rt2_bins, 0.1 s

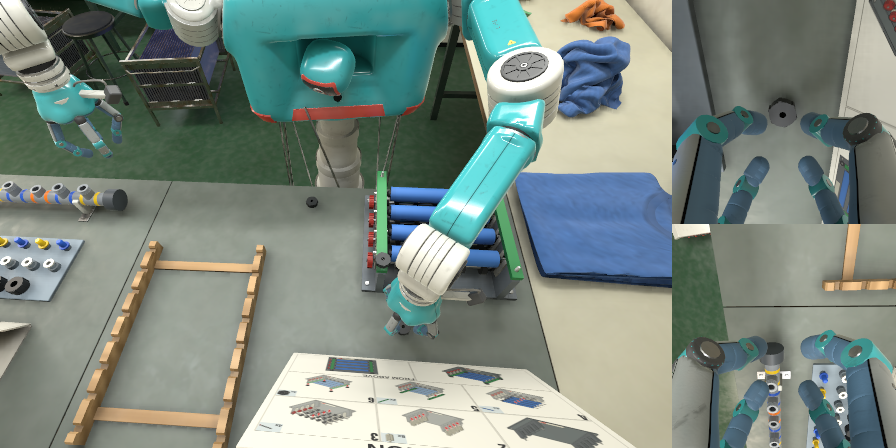R 301 -441 1003, 0 0 -100, 61 -79 0, 38, tips 0 -26 123, 25 0 123, 0 25 123, -26 0 123. L 595 95 829, 1 -1 -100, 79 61 0, 38, tips 0 25 123, 26 0 123, 0 -26 123, -25 0 123. Base. Camera 787 -21 1417, -56 0 -83, 5 100 -3

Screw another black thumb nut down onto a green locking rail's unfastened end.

0 130 134 125 128 127 134 180 128 128 128 128 128 128 128 128 128 128 128 128 128 128 124 128 128 128 179 128 128 128 128 128 128 128 128 128 128 128 128 128 128 128
